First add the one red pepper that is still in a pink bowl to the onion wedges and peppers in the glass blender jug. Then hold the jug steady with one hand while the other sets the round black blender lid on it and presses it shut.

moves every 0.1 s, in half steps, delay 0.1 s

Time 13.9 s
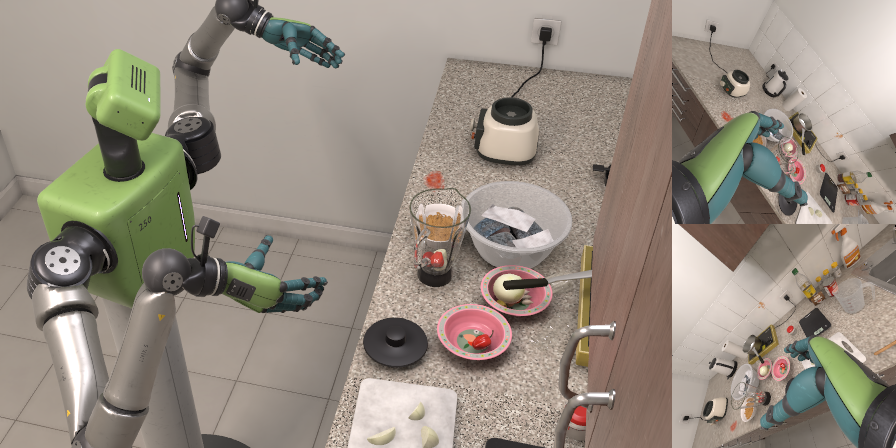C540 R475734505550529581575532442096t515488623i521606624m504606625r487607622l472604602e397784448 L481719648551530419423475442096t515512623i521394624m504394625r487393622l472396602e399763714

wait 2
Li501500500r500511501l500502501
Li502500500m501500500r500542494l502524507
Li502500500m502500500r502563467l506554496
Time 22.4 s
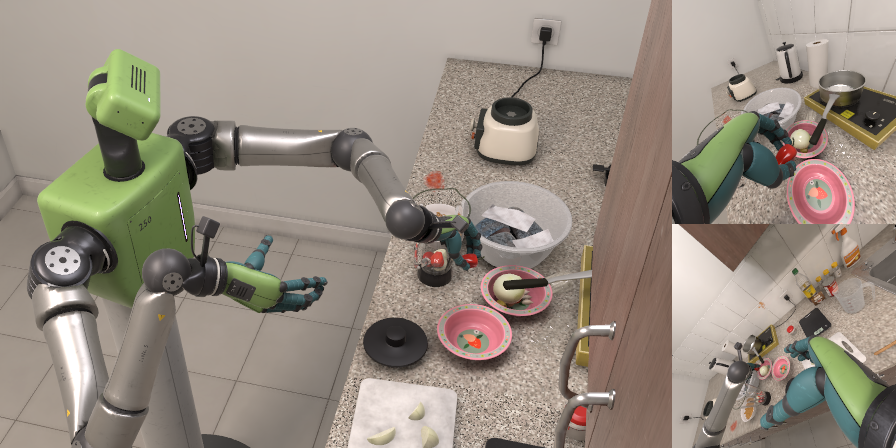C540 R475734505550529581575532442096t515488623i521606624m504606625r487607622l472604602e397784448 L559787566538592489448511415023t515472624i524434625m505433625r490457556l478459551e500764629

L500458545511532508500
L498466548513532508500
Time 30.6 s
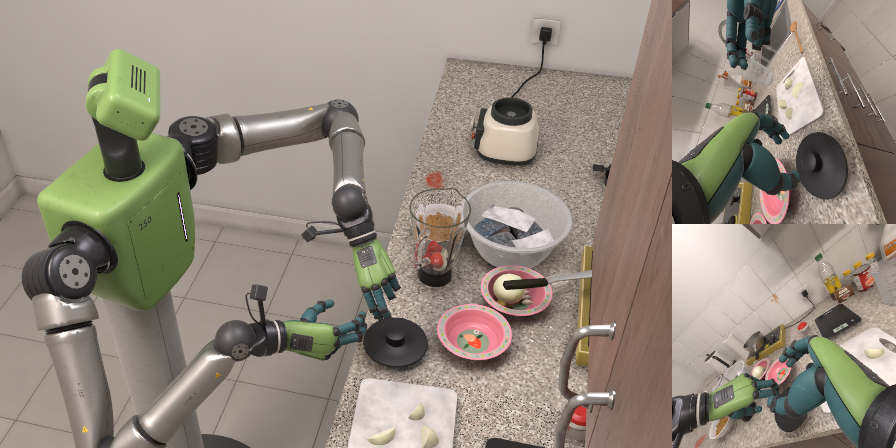C540 R495786525552526581584502445055t515512624i523582626m506582625r490540566l478539560e387822467 L514812554534594498493504600052t515487624i524420625m506420625r490460566l479461559e492769664

R505514505 L510548500505524497500
R504508503 L506532499502516498500
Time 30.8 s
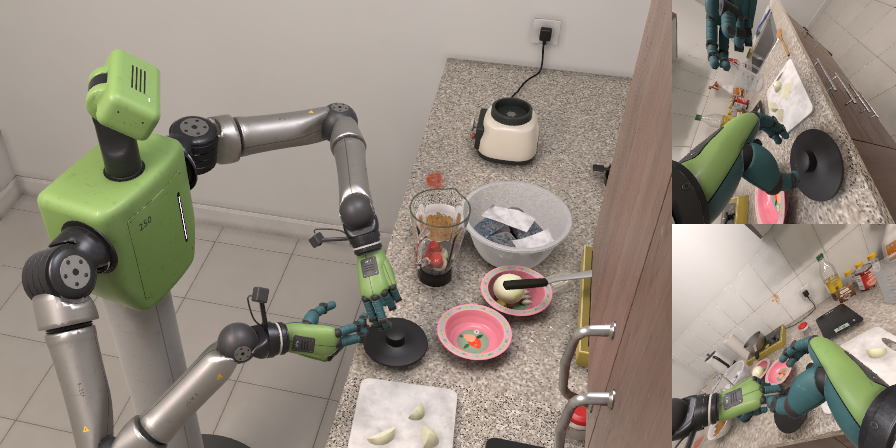C540 R496788526553526581584500446055t515512624i523582626m506582625r490540566l478539560e386823468 L516819554535594496503502600052t515487624i524420625m506420625r490460566l479461559e492772664

L504516499502508498500
R500502500
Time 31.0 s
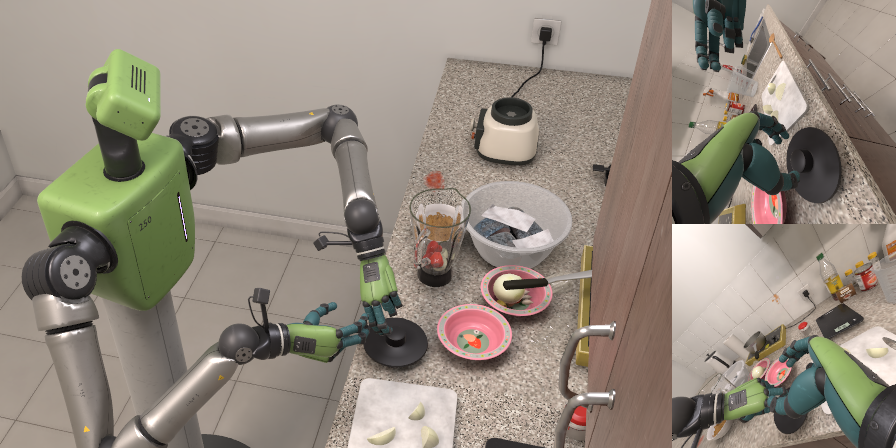C540 R496788526553526581584500445055t515512624i523582626m506582625r490540566l478539560e386824469 L516821554535593495509502600052t515487624i524420625m506420625r490460566l479461559e492773664

hold
hold
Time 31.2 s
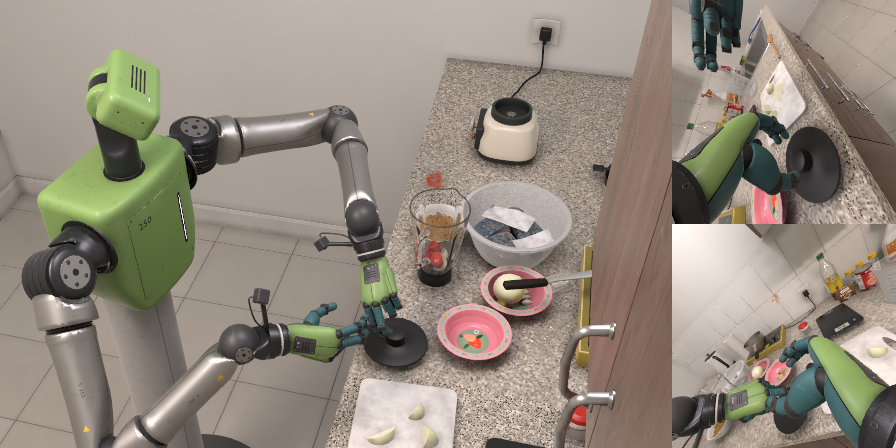C540 R496789526553526581584500445055t515512624i523582626m506582625r490540566l478539560e386824469 L516821554536593496509501600052t515487624i524420625m506420625r490460566l479461559e492773663

L500502500
L502508500
L506518499
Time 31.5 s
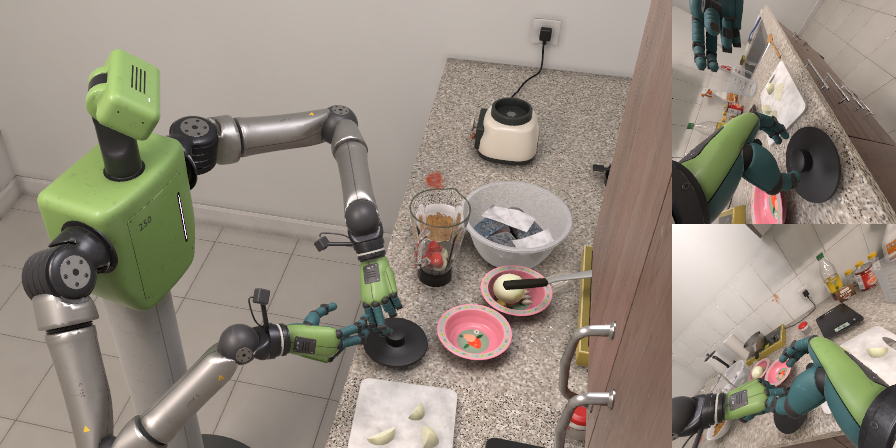C540 R496789526553526581584500445055t515512624i523582626m506582625r490540566l478539560e386824469 L516822554536593496509501600052t515487624i524420625m506420625r490460566l479461559e492773663

L511530496e501506494
L513538494
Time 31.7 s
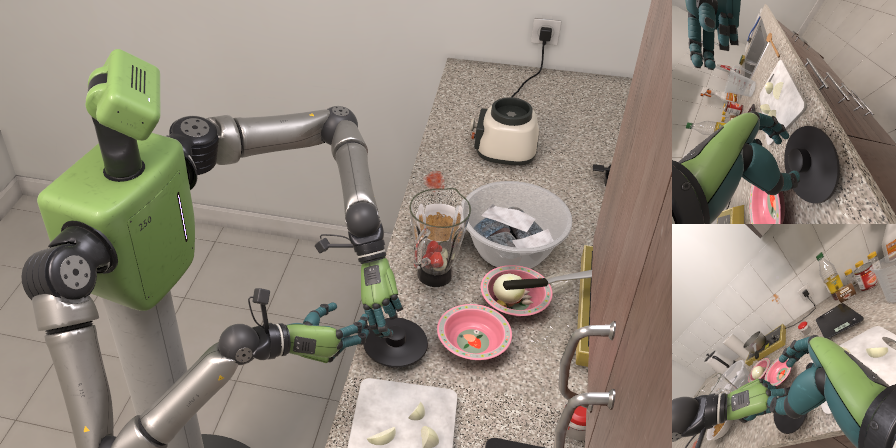C540 R496789526553526581584500445055t515512624i523582626m506582625r490540566l478539560e386824469 L517823554536593496509501600052t515487624i524420625m506420625r490460566l479461559e492774663

L513536496
L513534498
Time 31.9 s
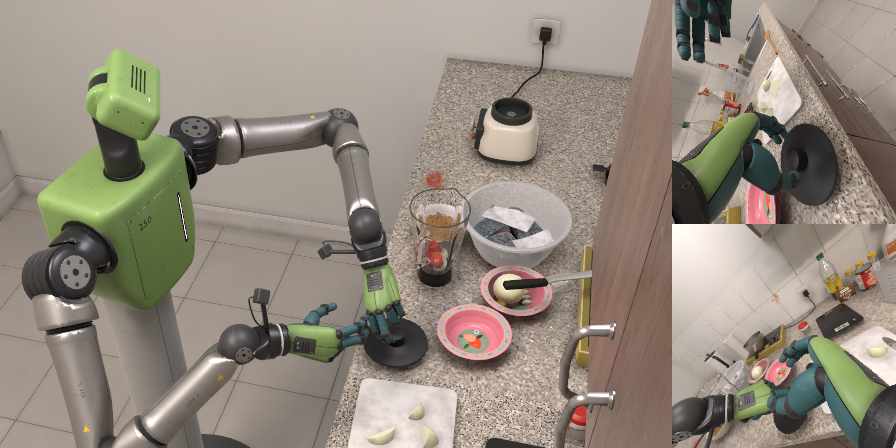C540 R496789526553526581584500445055t515512624i523582626m506582625r490540566l478539560e386824469 L518828553536593496509501600052t515487624i524420625m506420625r490460566l479461559e492775662

L510528500
L508520499
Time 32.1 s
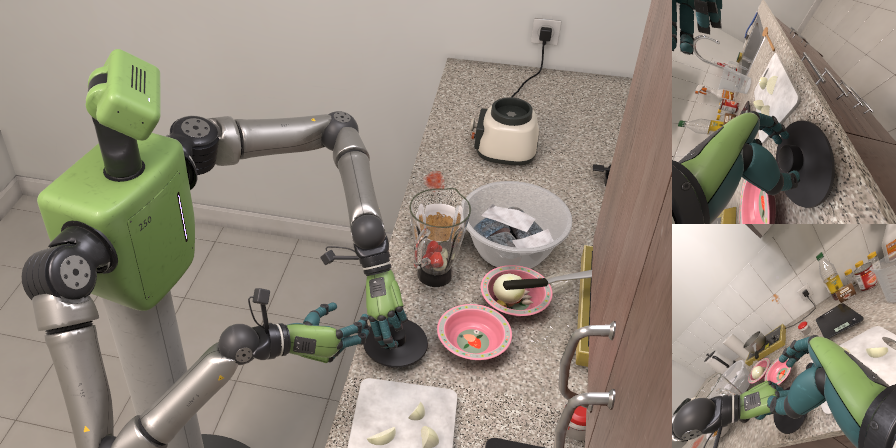C540 R496789526553526581584500445055t515512624i523582626m506582625r490540566l478539560e386824469 L520831553535593496509501600052t515487624i524420625m506420625r490460566l479461559e492777661

hold
L502504500
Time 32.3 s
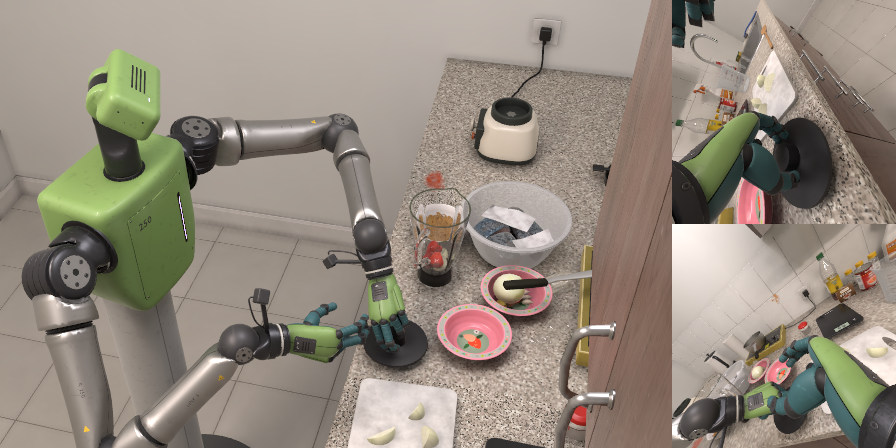C540 R496789526553526581584500445055t515512624i523582626m506582625r490540566l478539560e386824469 L521834553535593496509501600052t515487624i524420625m506420625r490460566l479461559e492778661

hold
Li500499501
Lt500497500i500502500m500502500
Lt500491500i500508500m500508500
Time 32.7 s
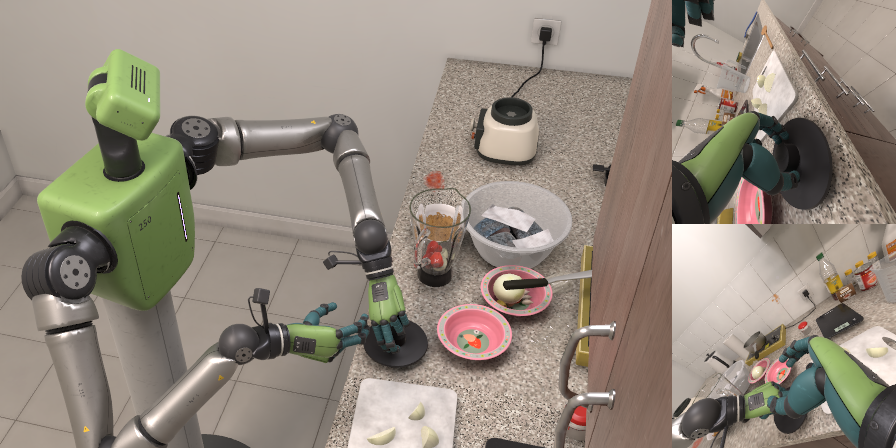C540 R496789526553526581584500445055t515512624i523582626m506582625r490540566l478539560e386824469 L521834553535593495509502600052t515487624i524421625m506420625r490460566l479461559e492778661

Lt500488500i500512500m500512500
Lt500493500m500511500
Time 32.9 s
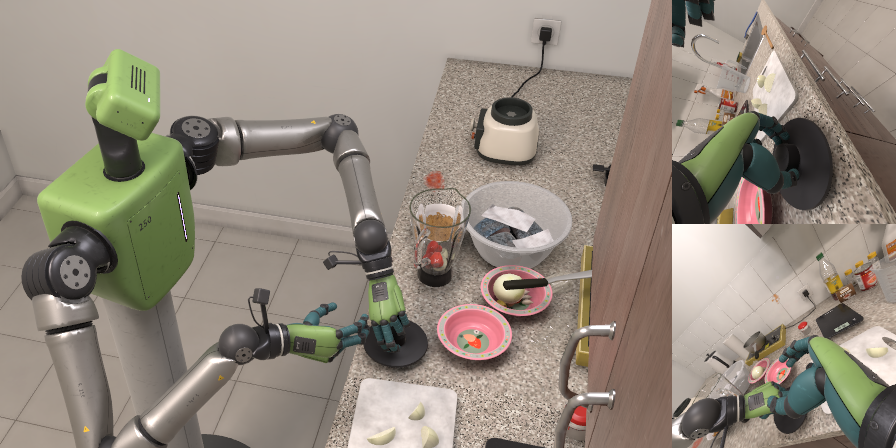C540 R496789526553526581584500445055t515512624i523582626m506582625r490540566l478539560e386824469 L521834553535593495509502600045t515483624i524422625m506425625r490460566l479461559e492778661

Lt500502500i500507500m500505500
Li500506500m500499500
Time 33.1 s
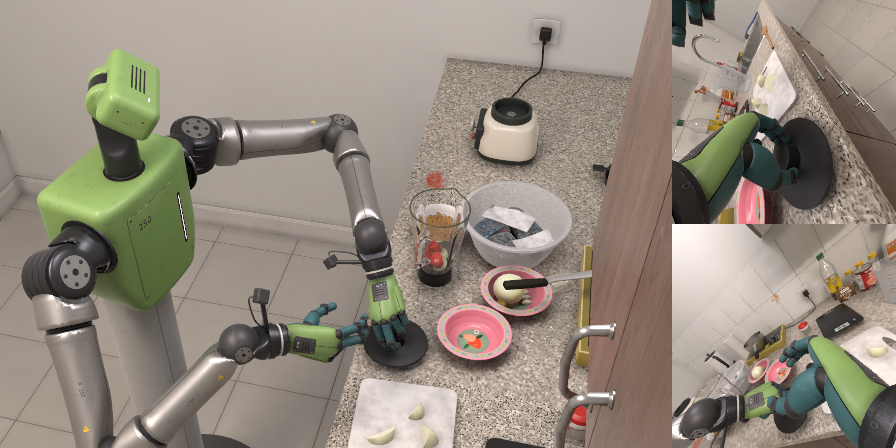C540 R496789526553526581584500445055t515512624i523582626m506582625r490540566l478539560e386824469 L521834553536593495509502600039t515482625i523429626m506429626r490460566l479461559e492778661

Lt501493499i500502499m500504498
Lt502480496i500506498m500508497r500499498l500500498
Lt502471493i499513496m500514495r500500497l501500497
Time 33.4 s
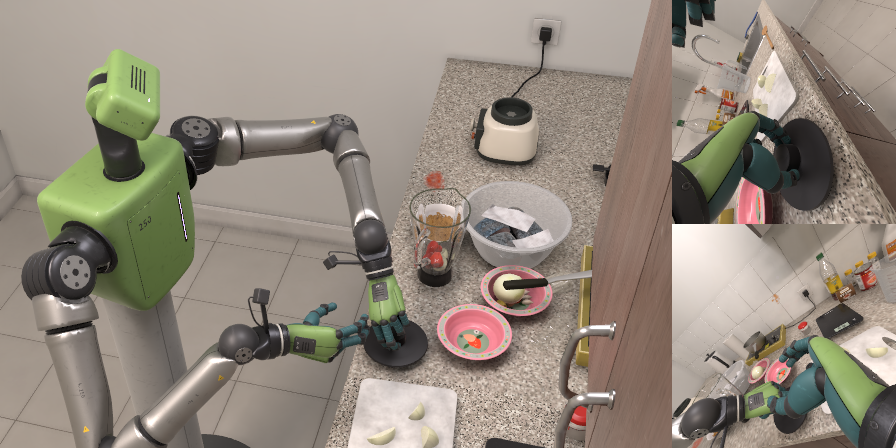C540 R496789526553526581584500445055t515512624i523582626m506582625r490540566l478539560e386824469 L521833553536593495509502600040t515484624i523430626m506429625r490460566l479461559e492778661

Lt502471493i499513497m499515495r500500497
Lm499516495r500500497l501499497
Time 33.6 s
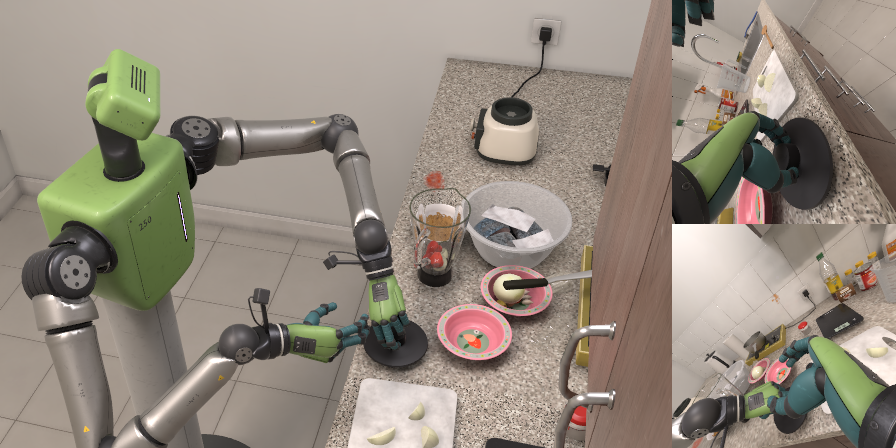C540 R496789526553526581584500445055t515512624i523582626m506582625r490540566l478539560e386824469 L521834553536593495509502600036t515481624i524431625m507430625r490460564l479461558e492778661

Lr500500497
Lt502471492l500500498
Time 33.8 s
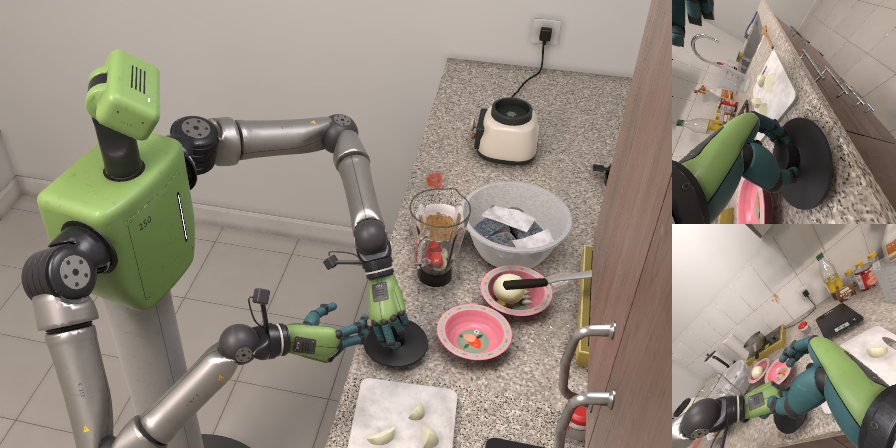C540 R496789526553526581584500445055t515512624i523582626m506582625r490540566l478539560e386824469 L521834553536593495509502600035t515481624i523432625m506430625r490460562l479461556e492778661

Lr500500497l500500498
hold
L500502502r500499497l500499498
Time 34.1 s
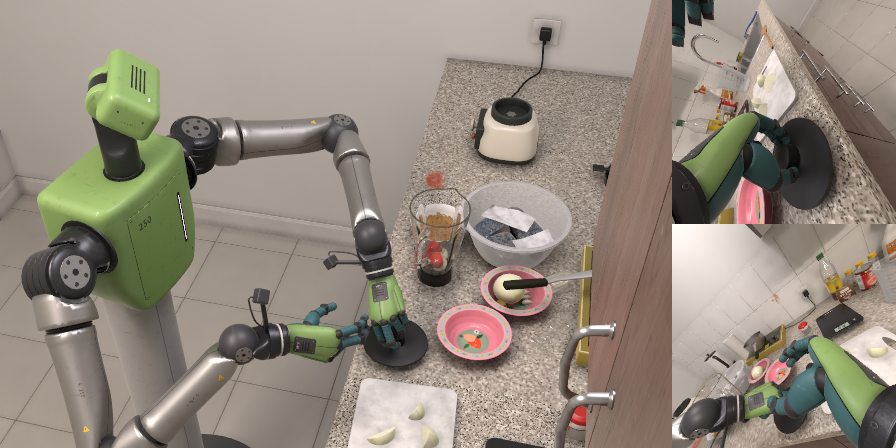C540 R496789526553526581584500445055t515512624i523582626m506582625r490540566l478539560e386824469 L521834553536593495509502600035t515481624i523432625m506430625r490460559l479460554e492778661

L502492502
L502476502
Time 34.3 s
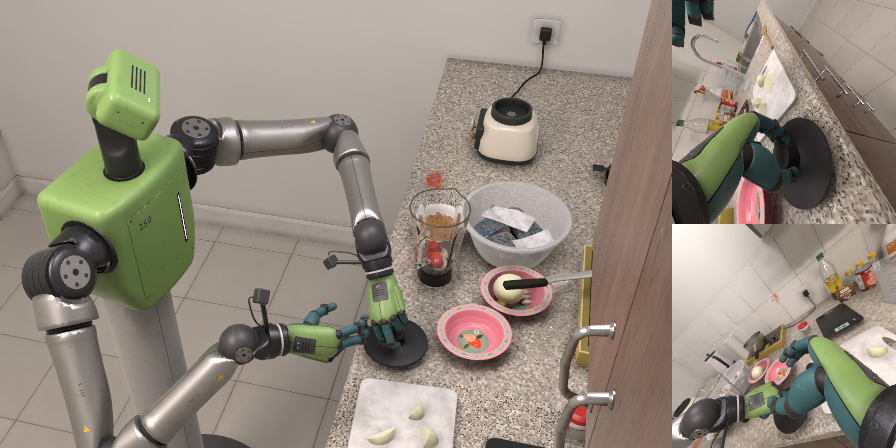C540 R496789526553526581584500445055t515512624i523582626m506582625r490540566l478539560e386824469 L521834553535593496509501600035t515481624i524432625m506430625r490459558l479460553e492778661

L502446502t501479495i499508498m500512495r500499499l500499499
L502420502t501480496m500512496
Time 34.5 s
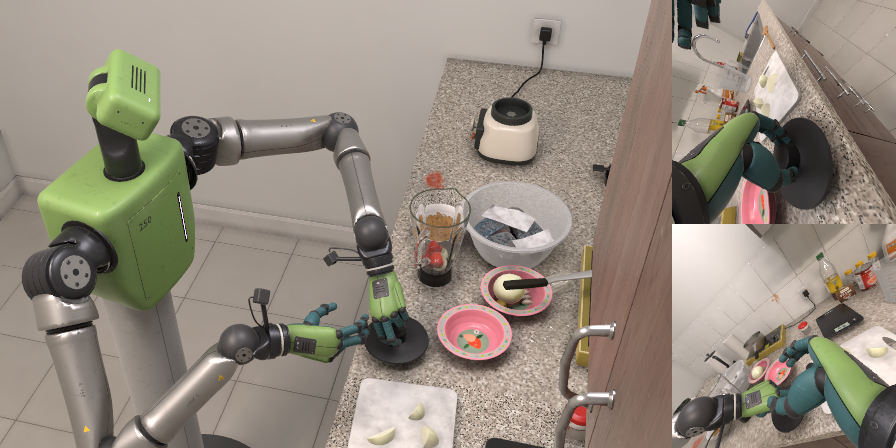C540 R496789526553526581584500445055t515512624i523582626m506582625r490540566l478539560e386824469 L521830553535593496509501600035t515481624i524432625m506430626r490459557l478459552e492777661

L505402507t501477495i499509498m500513495r500499499l500499499
L506396511t502474494i499510498m499515495r500499499e500452510
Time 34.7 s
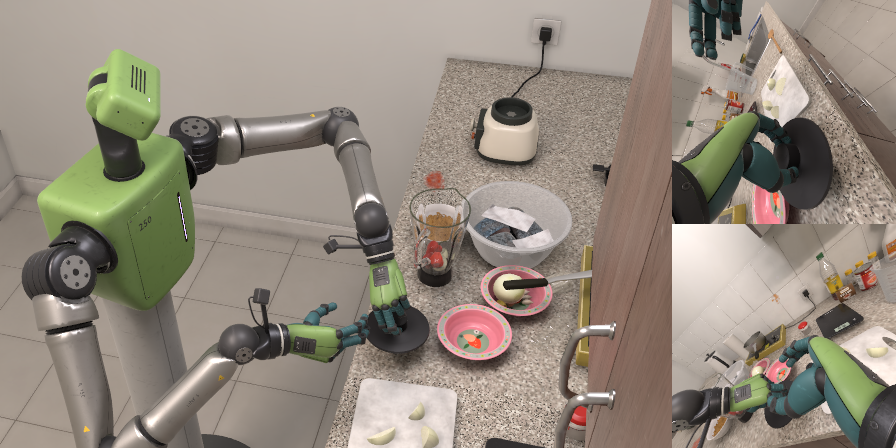C540 R496789526553526581584500445055t515512624i523582626m506582625r490540566l478539560e386824469 L521820554536593496509501600035t515481624i524432625m507430625r490458557l478459551e492773662

L508392514t502471492i498511497m499516494e500450510
R500500502 L508392514r499499499e499454508
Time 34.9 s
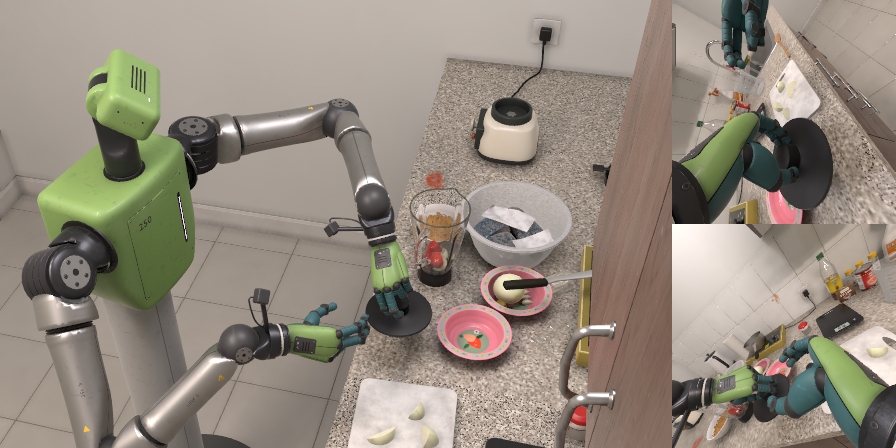C540 R496789526553526581584500445055t515512624i523582626m506582625r490540566l478539560e386824469 L522809555536593496509501600035t515481624i524432625m506430625r490458556l478458551e492768663

R506502511 L507394516i498512497e499458506
R514506523 L512394522e497460508
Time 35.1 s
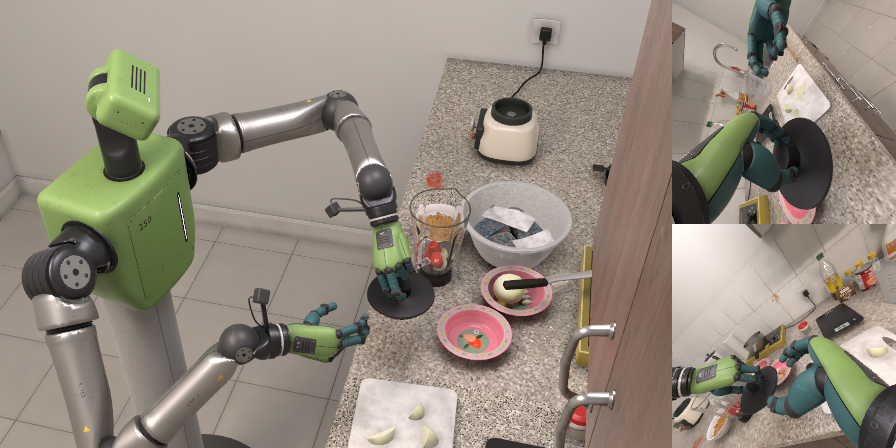C540 R496789527553526581584500445055t515512624i523582626m506582625r490540566l478539560e386824469 L523797557536593495509501600035t515481624i523432625m506430625r490457556l478458551e492763664

R527514541 L520404538
R538520559 L527416555
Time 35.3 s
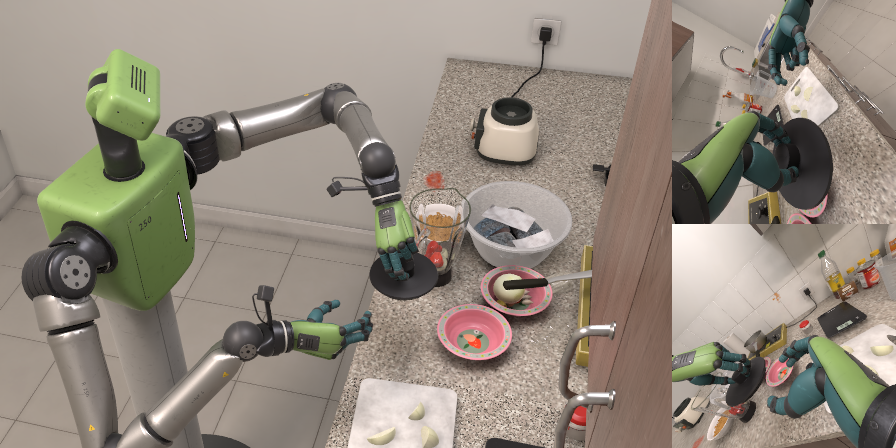C540 R499790530553526581584500445055t515512624i523582626m506582625r490540566l478539560e388825471 L524785560536593495510501600035t515481624i523432625m506430625r490457556l478458551e492759665

R546524575e553522560 L536438573
R551524582 L540460586
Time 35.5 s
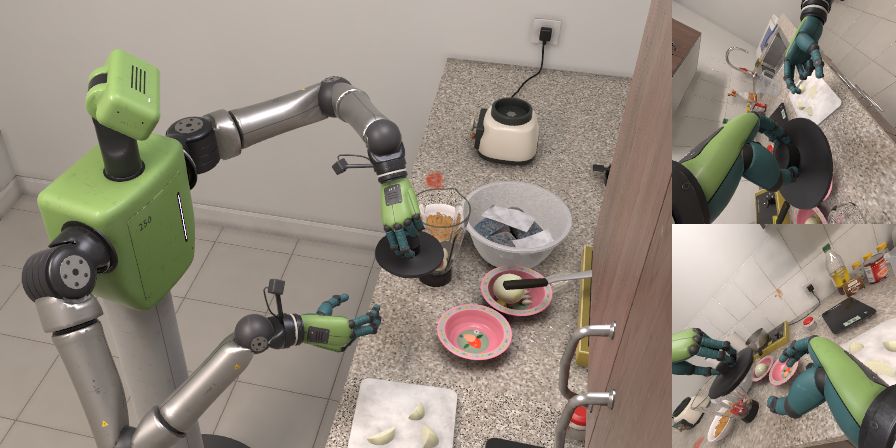C540 R503792537552526581584500446055t515512624i523582626m506582625r490540566l478539560e393828476 L527777567536593495510501600035t515481624i523432625m506430625r490457556l478458551e490756668

R552526584 L543482593
R554528586e552506564 L546498597
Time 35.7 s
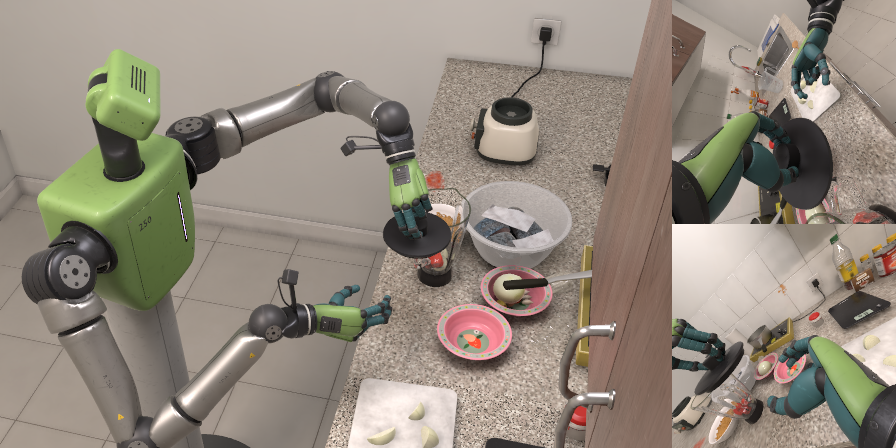C540 R509795546552526581584500446055t515512624i523582626m506582625r490540566l478539560e399830484 L532773576536593495510502600035t515481624i523432625m506430625r490457556l478458551e488756673

R554528585e552494550 L546506597
R553526582e549496559 L546510597502502500500
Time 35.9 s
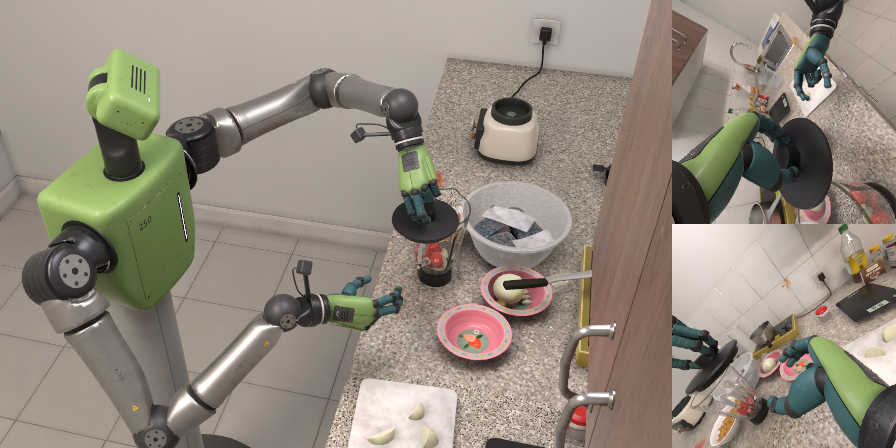C540 R515798556552526581584500446055t515512624i523582626m506582625r490540566l478539560e405831491 L537774587536593495510502599035t515481624i523432625m506430625r490457556l478458551e484757678

R548524577 L542510588
R541522566 L535508577
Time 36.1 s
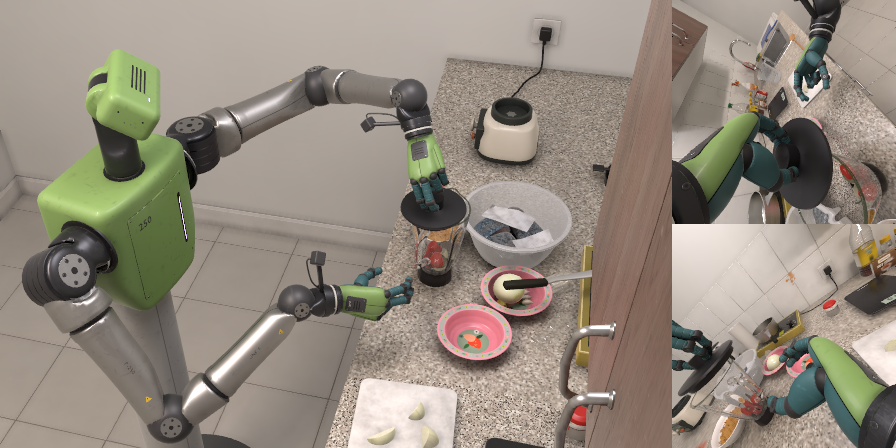C540 R521801565552526581584500446055t515512624i523582626m506582625r490540566l478539560e411830497 L542775598535593495511501599035t515481624i523432625m506430625r490457556l478458551e481758683

R529516546 L525506555
R518510527 L514504535
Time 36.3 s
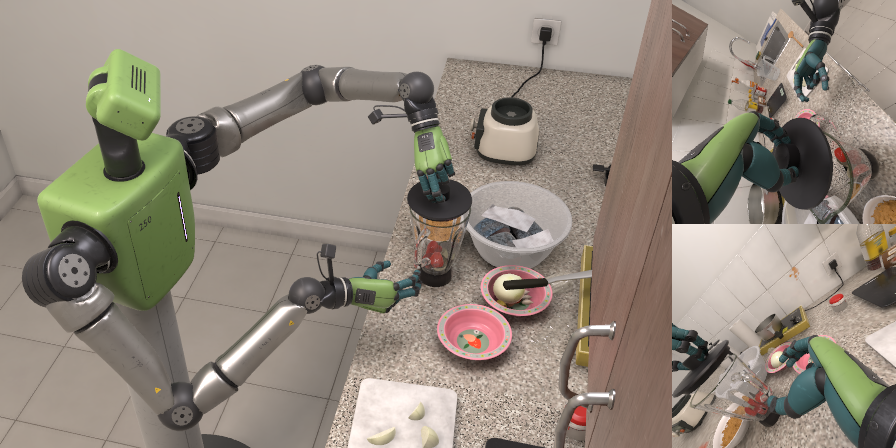C540 R525803572552526581584500446055t515512624i523582626m506582625r490540566l478539560e414831505 L546775605535593494511502599035t515481624i523432625m506430625r490457556l478458551e478759686

R508504514 L507500516
hold
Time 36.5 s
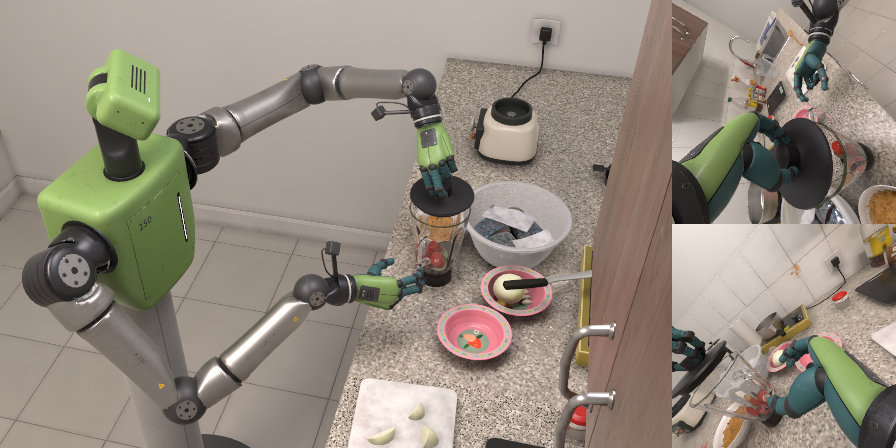C540 R527804574553526581584500446055t515512624i523582626m506582625r490540566l478539560e415831508 L547776609535593495511501599035t515481624i523432625m506430625r490457556l478458551e477759687

hold
hold
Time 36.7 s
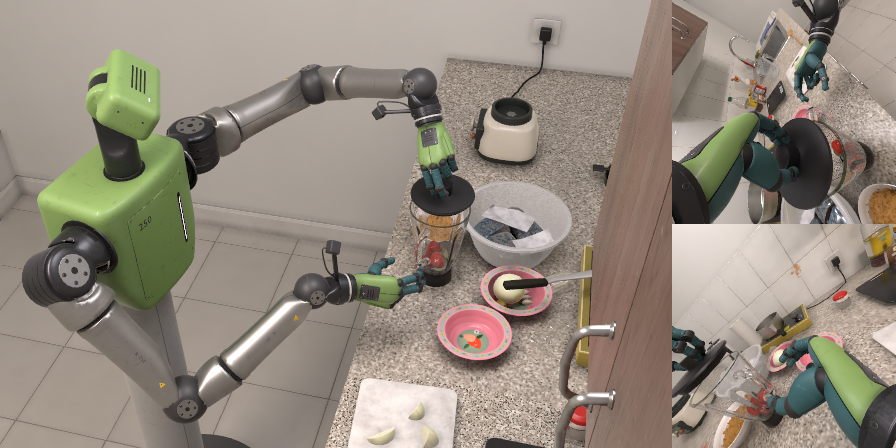C540 R527804574553526581584500445055t515512624i523582626m506582625r490540566l478539560e416831509 L547776609535593495511501599035t515481624i523432625m506430625r490457556l478458551e477759687

R505502505t500503500i500497500m500497500e507492493
R510504514t500505500i500495500m500495500e513488494
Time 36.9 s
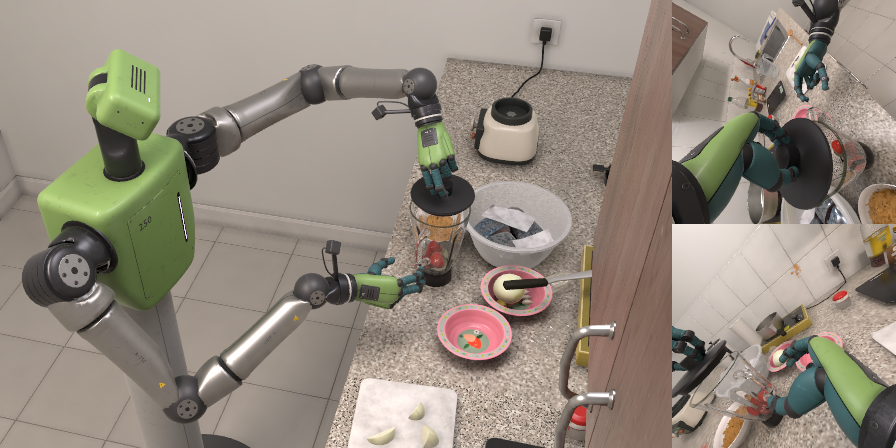C540 R527804575553526581584500445055t515512624i523582626m506582625r490540566l478539560e416831509 L547776609535593495511501599035t515481624i523432625m506430625r490457556l478458551e477759687

R516508525t500505500m500495500e520484501 Lt500472492
R520510534t500505500i500495500m500495500e525482506 L500500500
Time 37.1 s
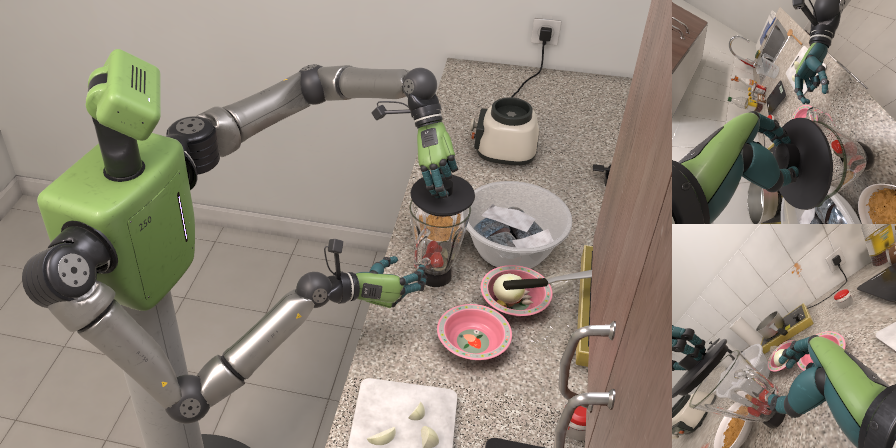C540 R528805577553526581584500445049t515515624i523578626m506579625r490540566l478539560e417829508 L547776608535593495511501599035t515481624i523432625m506430625r490457556l478458551e477759687

R522510536t500504500i500495500m500495500e527480509
R521510532t500504500i500494500m500495500e527480509
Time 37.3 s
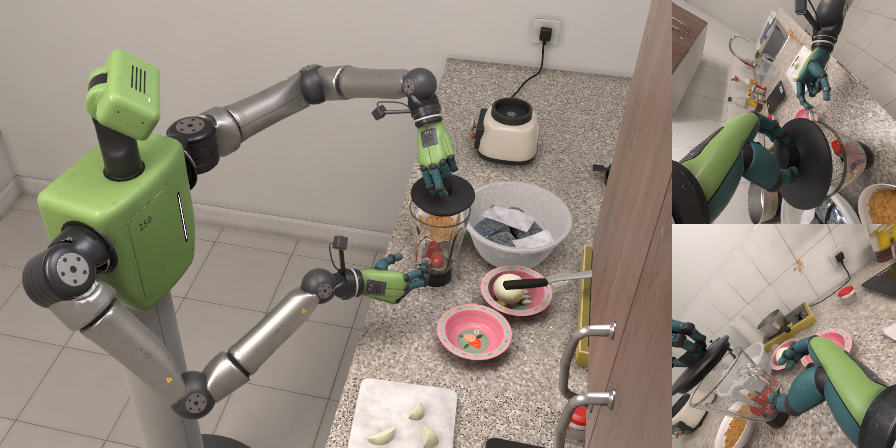C540 R531806581553526581584500446044t515517624i523576626m506576625r490540566l478539560e420827509 L547776608536593495511501599035t514481624i523432625m506430625r490457556l478458551e477759687

R516508523t500504500i500494500m500495500e521482506
R511504518t500504500i500494500m500495500e516486503
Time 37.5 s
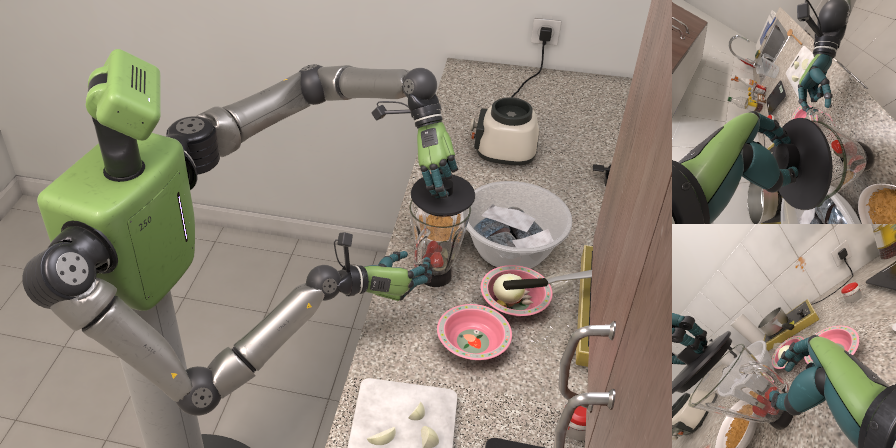C540 R533807584553526581584500446038t515520624i523572626m506573625r490540566l478539560e423825510 L547776608536593495511501599035t514481624i523432625m506430625r490457556l478458551e477759687

Rt500504500i500494500m500495500
Rt500504500i500494500m500495500
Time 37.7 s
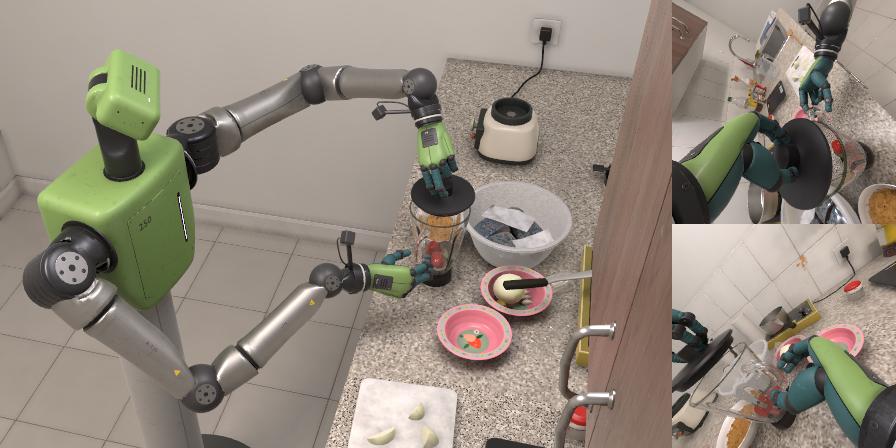C540 R534807586553526581584500446032t515522624i523568626m506569625r490540566l478539560e425824510 L547776608535593495511501599035t514481624i523432625m506430625r490457556l478458551e477759687

Rt500505500i500494500m500495500
Rt500505500i500494500m500495500
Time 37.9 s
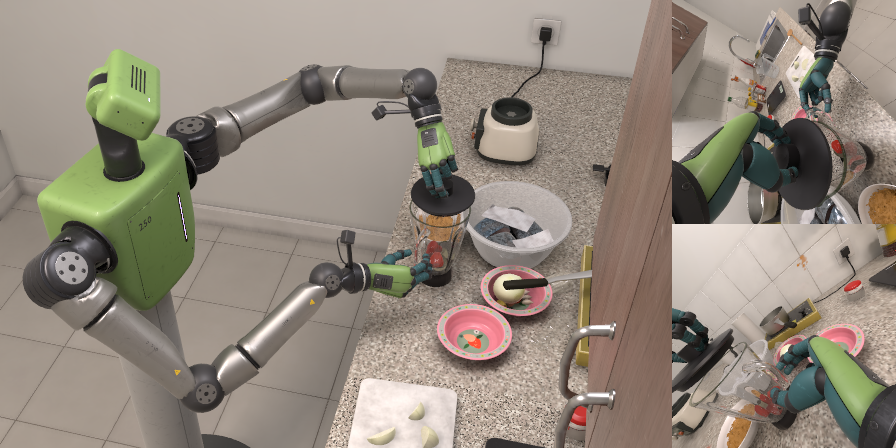C540 R534807586553526581584500446026t515524624i523564626m506566625r490540566l478539560e425823510 L547776608536593495511501599035t514481624i523432625m506430625r490457556l478458551e477759687

Rt500505500i500494500m500495500
Rt500505500m500495500
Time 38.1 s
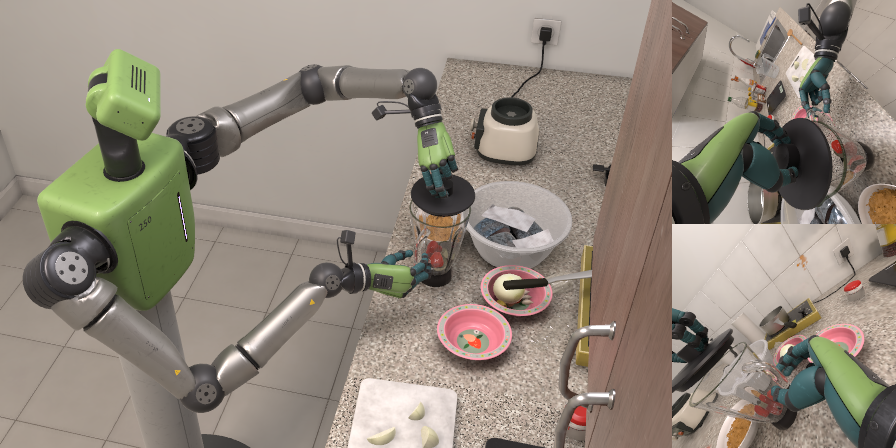C540 R534807586553526581584500445020t515527625i524562626m506563626r490540566l478539560e425823510 L547776608535593495511501599035t514481624i523432625m506430625r490457556l478458551e477759687

Rt500505500i500499499m500495500
R500500502t500505500m500497500
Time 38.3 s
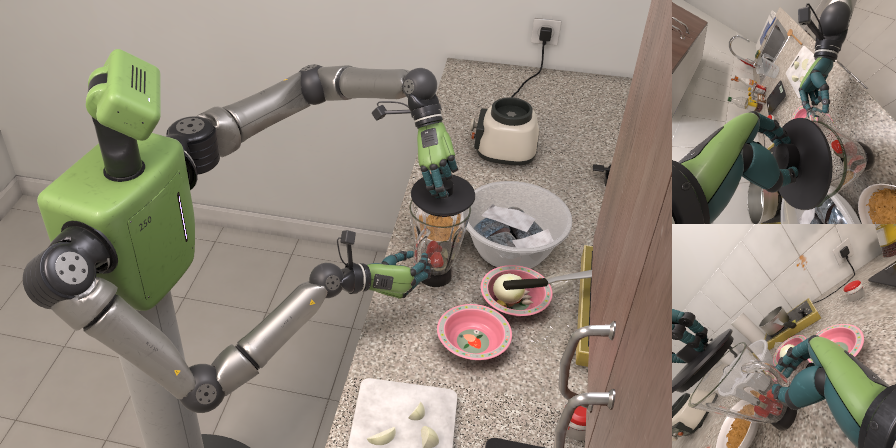C540 R534807585553526581584500445016t515530625i524560626m506561626r490540566l478539560e425823510 L547776608535593495511501599035t514481624i523432625m506430625r490457556l478458551e477759687

Rt500505499i499494499m500497499
Rt501512496i499490498m500494497r500500497l501500498
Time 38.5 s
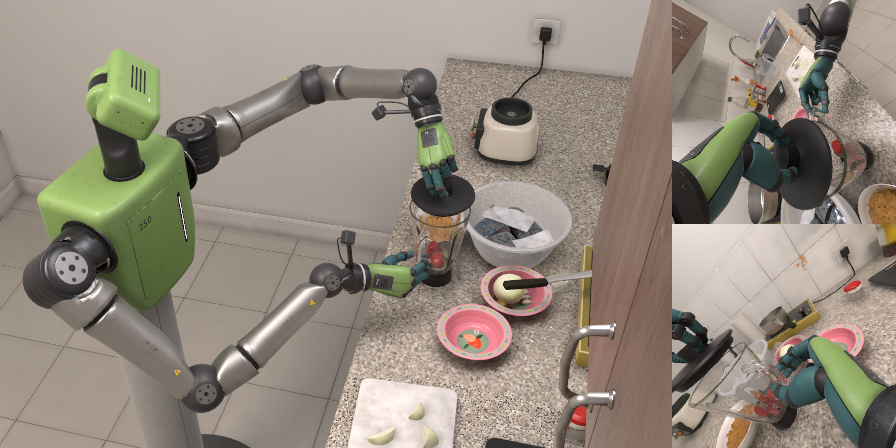C540 R534807585553526581584500445015t515531625i524561626m506560626r490540566l478539560e425823510 L547776608535593495511501599035t514481624i523432625m506430625r490457556l478458551e477759687

Rt502519493i498486496m499490495 L500502500
Rt502521492i498486495m499489494r500500497l501500497 L498508500498500500500
